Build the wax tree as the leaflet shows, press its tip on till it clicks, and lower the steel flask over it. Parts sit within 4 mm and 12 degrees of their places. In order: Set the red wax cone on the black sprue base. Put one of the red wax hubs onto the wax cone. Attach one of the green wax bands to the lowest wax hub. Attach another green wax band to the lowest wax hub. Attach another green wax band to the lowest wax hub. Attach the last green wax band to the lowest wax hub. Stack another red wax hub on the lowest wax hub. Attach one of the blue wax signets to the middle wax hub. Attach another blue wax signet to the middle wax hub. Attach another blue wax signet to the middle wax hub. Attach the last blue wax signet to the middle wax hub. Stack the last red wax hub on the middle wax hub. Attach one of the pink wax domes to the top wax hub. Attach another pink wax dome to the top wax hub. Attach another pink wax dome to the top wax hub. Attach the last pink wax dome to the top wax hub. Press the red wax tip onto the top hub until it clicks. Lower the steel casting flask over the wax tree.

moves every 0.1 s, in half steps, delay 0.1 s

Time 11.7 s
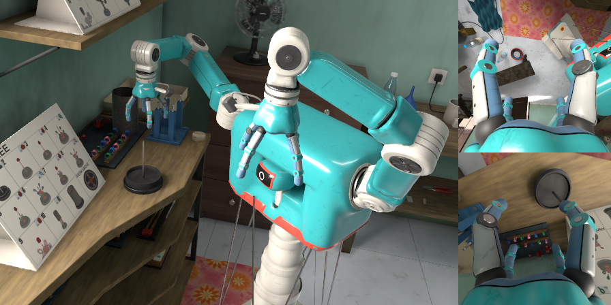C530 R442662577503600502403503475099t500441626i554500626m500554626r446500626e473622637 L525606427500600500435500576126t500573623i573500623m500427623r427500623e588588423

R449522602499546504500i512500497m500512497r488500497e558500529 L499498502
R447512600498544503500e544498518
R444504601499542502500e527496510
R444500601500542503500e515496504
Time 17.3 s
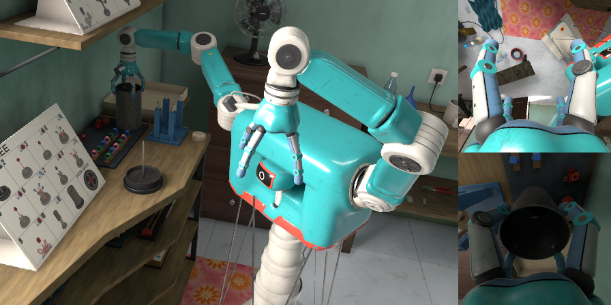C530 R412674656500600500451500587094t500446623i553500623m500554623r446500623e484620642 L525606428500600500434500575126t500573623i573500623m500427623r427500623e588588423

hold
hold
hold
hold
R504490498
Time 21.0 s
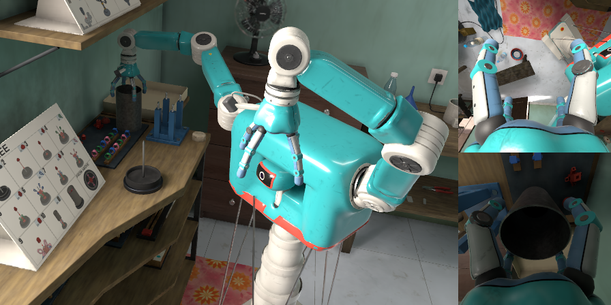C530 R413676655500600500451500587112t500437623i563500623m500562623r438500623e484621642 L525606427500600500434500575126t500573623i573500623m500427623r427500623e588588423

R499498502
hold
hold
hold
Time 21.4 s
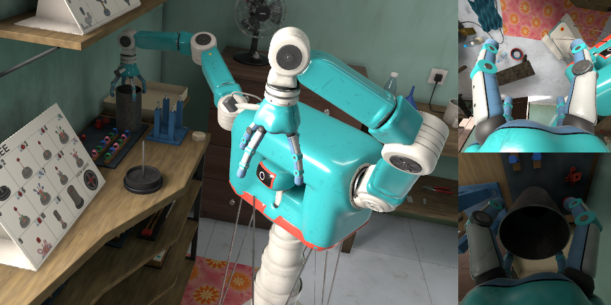C530 R413676656500600500451500587112t500437623i563500623m500562623r438500623e484621642 L525606427500600500434500575126t500573623i573500623m500427623r427500623e588588423

R502490501
R502480501
R502466501
R500460500
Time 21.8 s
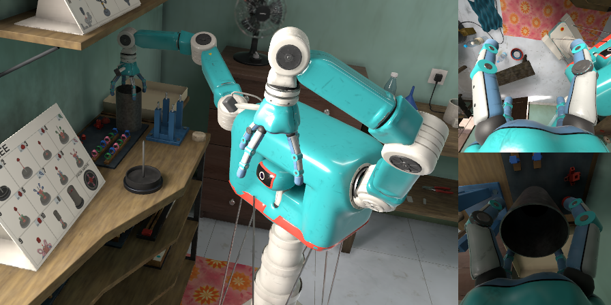C530 R413674656500600500451500587112t500437623i563500623m500562623r438500623e484620642 L525606427500600500434500575126t500573623i573500623m500427623r427500623e588588423

R500464500
R502476501
R502488501
hold
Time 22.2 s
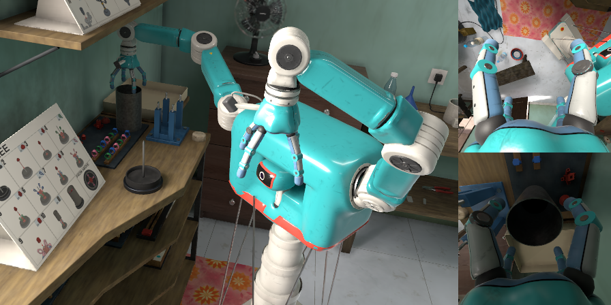C530 R413667655500600500451500587112t500437623i563500623m500562623r438500623e483620642 L525606427500600500434500575126t500573623i573500623m500427623r427500623e588588423

hold
hold
hold
R492490501t500509500i492500500m500491500r509500500
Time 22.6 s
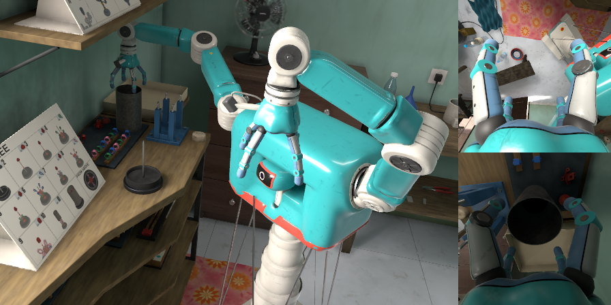C530 R413667655500600500451500587112t500437623i563500623m500562623r438500623e483620642 L525606427500600500434500575126t500573623i573500623m500427623r427500623e588588423

R482484501503498500500t500513500i488500500m500488500r512500500
R466488499504492501500i488500500m500488500r512500500
R454494498504490501500t500506500i488500500m500488500r512500500
R448496499507490500500t500503500i488500500m500488500r512500500
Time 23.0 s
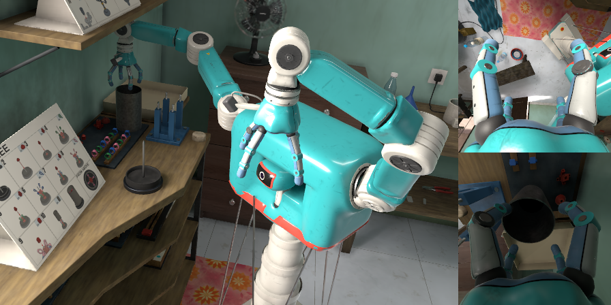C530 R407665656500600502448498586088t500449623i552500623m500551623r449500623e476621639 L525606427500600500434500575126t500573623i573500623m500427623r427500623e588588423

R448498499508490499500t500504500i488500500m500488500r512500500
R448502499507490500500t500506500i488500500m500488500r512500500
R450506497506488499500t500508500i488500500m500488500r512500500
R455516496506488499500t500509500i490500500m500495500r505500500
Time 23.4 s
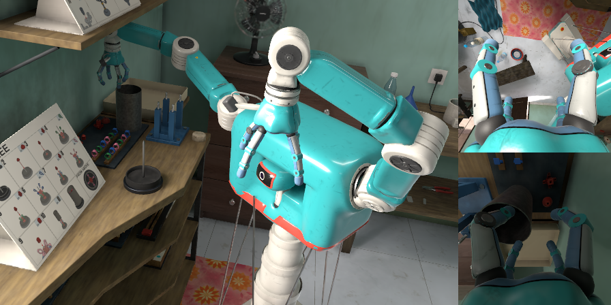C530 R397666655500600507443495582072t500453623i540500623m500539623r461500623e466625633 L525606427500600500434500575126t500573623i573500623m500427623r427500623e588588423

R460526493506490499500t500512500i495500500m500495500r505500500
R468534493503492500500t500512500i496500500m500496500r504500500
R476542495502492501500t500505499i490500498m500489498r511500498
R484546498502494501500t500503500i498500500m500498500r502500500
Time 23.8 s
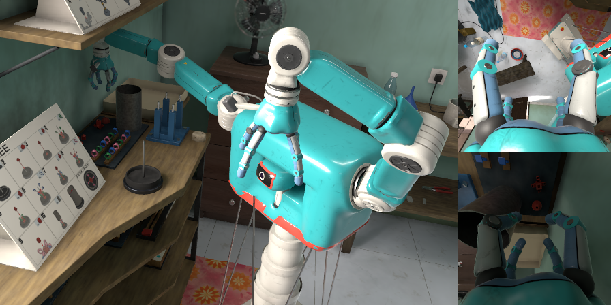C530 R387673654500600510436493576049t500468623i530500623m500530623r470500623e454631625 L525606427500600500434500575126t500573623i573500623m500427623r427500623e588588423

R490548500500496500500t500507498i491500497m500492497r508500497
R492548504500496500500t500502501i503500501m500503501r497500501
R497548508500496500500
R502548511500496500500t500498501
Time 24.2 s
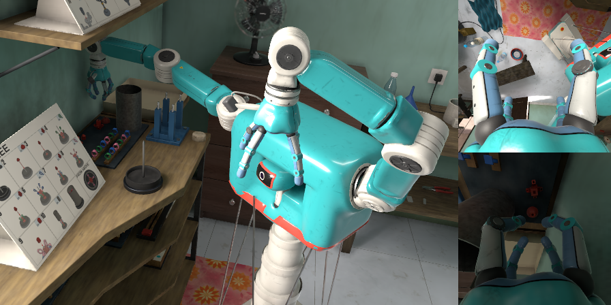C530 R385682654500599510433492574039t500473622i524500622m500525622r475500622e453634624 L525606427500600500434500576126t500573623i573500623m500427623r427500623e588588423

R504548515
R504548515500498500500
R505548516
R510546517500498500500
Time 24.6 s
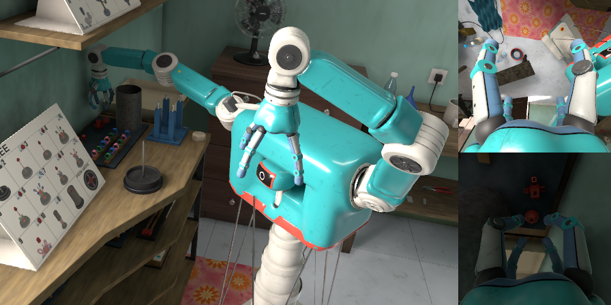C530 R385694657500599511432492573045t500471623i528500623m500529623r471500623e453638625 L525606427500600500434500576126t500573623i573500623m500427623r427500623e588588423

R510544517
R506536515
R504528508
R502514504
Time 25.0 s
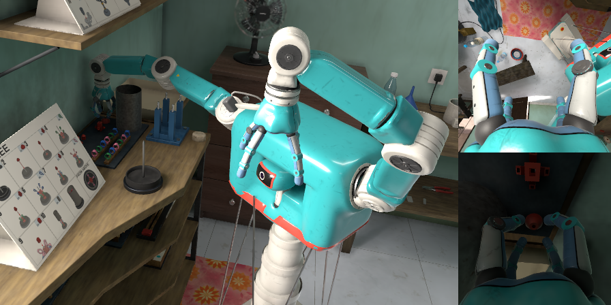C530 R387704660500599511431492572045t500471623i529500623m500529623r471500623e453642626 L525606427500600500434500576126t500573623i573500623m500427623r427500623e588588423

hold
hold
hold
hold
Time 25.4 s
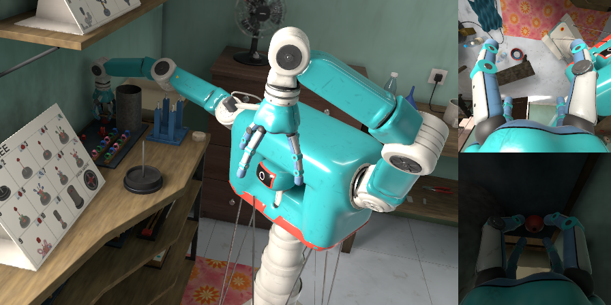C530 R387706661500599511431492572045t500471623i529500623m500529623r471500623e453643626 L525606427500600500434500575126t500573623i573500623m500427623r427500623e588588423

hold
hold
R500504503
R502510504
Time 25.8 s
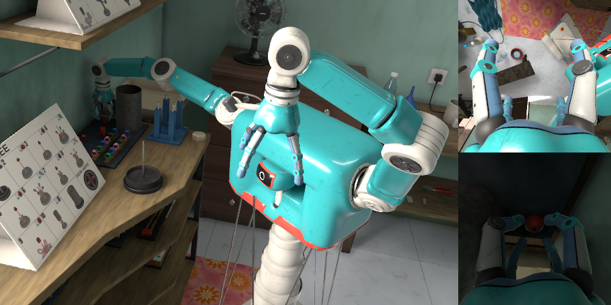C530 R387706661500599511431492572045t500471623i529500623m500529623r471500623e453643626 L525606427500600500434500576126t500573623i573500623m500427623r427500623e588588423

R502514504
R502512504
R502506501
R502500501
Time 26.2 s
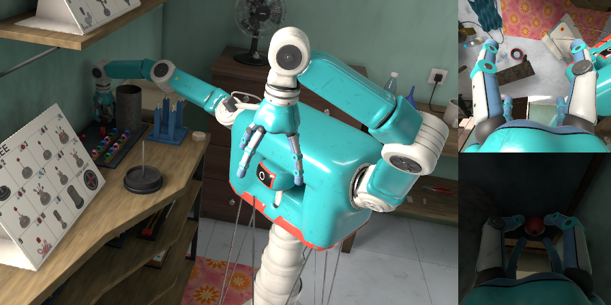C530 R387709661500599511431492572045t500471623i529500623m500529623r471500623e453645626 L525606427500600500434500576126t500573623i573500623m500427623r427500623e588588423

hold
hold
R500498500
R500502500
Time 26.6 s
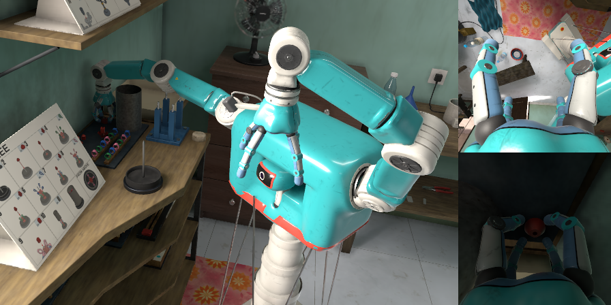C530 R387709661500599511431492572045t500471623i529500623m500529623r471500623e453645626 L525606427500600500434500576126t500573623i573500623m500427623r427500623e588588423

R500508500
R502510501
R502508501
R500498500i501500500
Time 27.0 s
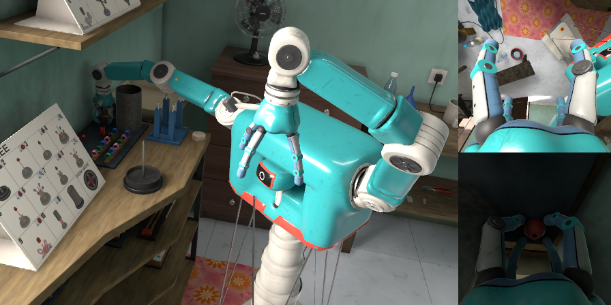C530 R387710661499599511431492572045t500471623i529500623m500529623r471500623e452646626 L525606427500600500434500576126t500573623i573500623m500427623r427500623e588588423

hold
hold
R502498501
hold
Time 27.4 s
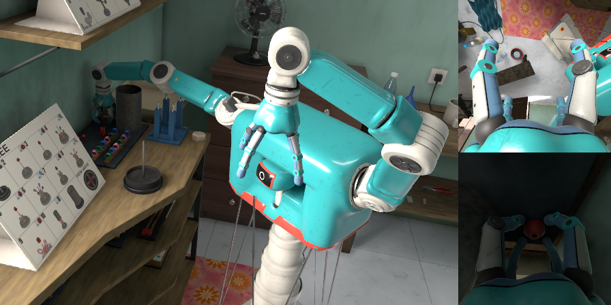C530 R387710661500599511431492572045t500471623i529500623m500529623r471500623e452645626 L525606427500600500434500576126t500573623i573500623m500427623r427500623e588588423

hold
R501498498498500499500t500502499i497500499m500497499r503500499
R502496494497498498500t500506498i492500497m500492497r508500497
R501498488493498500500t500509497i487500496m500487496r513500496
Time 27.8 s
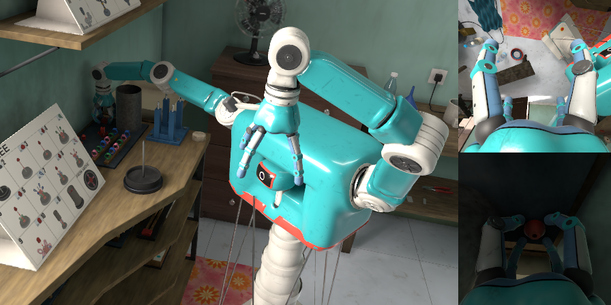C530 R387710661500600510431493572043t500472623i528500623m500528623r472500623e452646626 L525606427500600500434500576126t500573623i573500623m500427623r427500623e588588423

R501498488492500501500t500509498i488500496m500488496r512500496
R501500486492500501500t500496502i505500502m500505502r494500502
R499500484490500500500i509500503m500509503r491500503
R501500486t500493502i510500503m500510503r490500503
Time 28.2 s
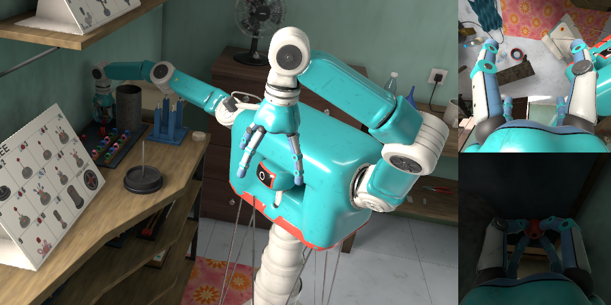C530 R387710658500600504430497572033t500476622i522500621m500523622r477500622e452646626 L525606427500600500434500576126t500573623i573500623m500427623r427500623e588588423

R502500491496500499500i504500501m500507502r493500502
R502498501m500504501
R501498506t500501500m500499500r501500500
R501500506t500501500m500497499r503500499
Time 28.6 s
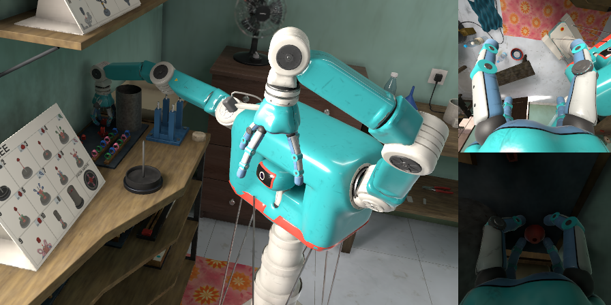C530 R387710657500600501431500572046t500472623i528500623m500531624r469500624e452647626 L525606427500600500434500576126t500573623i573500623m500427623r427500623e588588423

hold
Rm500497499
hold
Rm500499500r501500500
